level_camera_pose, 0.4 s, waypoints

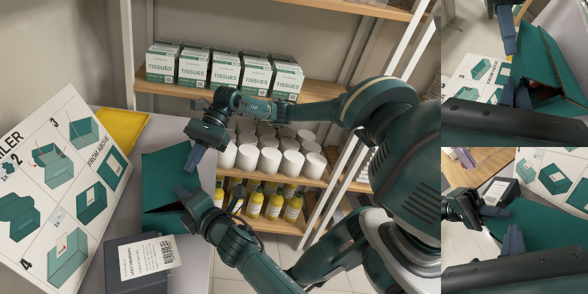R -19 446 526, -39 63 -67, -83 8 55, 0. L -33 477 468, -59 20 78, 38 92 5, 6. Base. Camera 590, 8 58 81, 99 -13 0
R495612381461563433417508555000 L492619367441520578538592505006 B500500500

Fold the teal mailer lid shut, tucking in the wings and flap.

R494614381462564433416507554000 L492621367441522578539592504000
